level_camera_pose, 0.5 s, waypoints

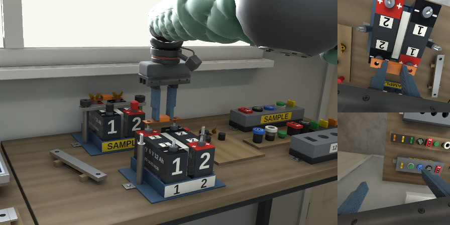R 524 57 1305, 0 100 0, -63 0 -78, 110. L 3 261 858, 1 100 0, -86 1 -52, 27. Base. Camera 400, 2 29 96, 100 -6 0
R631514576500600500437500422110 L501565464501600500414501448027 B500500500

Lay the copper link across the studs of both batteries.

L501568464501600500414501448000
